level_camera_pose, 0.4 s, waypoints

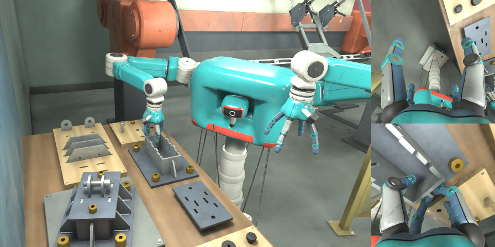R -99 569 1062, -4 100 1, -46 -2 89, 76, tips 0 -45 123, 8 0 121, 0 45 123, -6 0 120. L 323 374 726, 0 100 -1, -68 0 -73, 126, tips 0 73 123, 73 0 123, 0 -73 123, -73 0 123. Base. Camera 616, 3 43 90, 100 -7 0
R475642516496600501454498589076t500500500i500500500m500500500r500500500 L581594431500600499432500427126t500500500i500500500m500500500r500500500 B500500500

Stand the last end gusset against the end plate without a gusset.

R475645515496600501454498589076i491500495r509500494
